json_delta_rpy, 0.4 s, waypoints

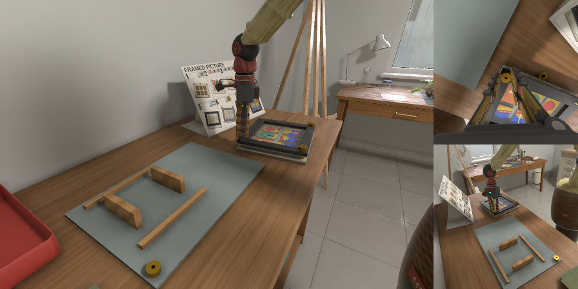R 591 -377 905, -1 0 -100, 24 -97 0, 24. Base. Camera 490 336 1218, 24 -86 -44, -97 -26 -1

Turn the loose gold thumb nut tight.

{"arm": {"position": {"x": 0.6, "y": -0.4, "z": 0.8}, "rotation": {"roll": 0.0, "pitch": 0.1, "yaw": -19.0}, "grip": 0.29}, "base": {"forward": 0.1, "left": 0.0, "turn_left": 0.0}}
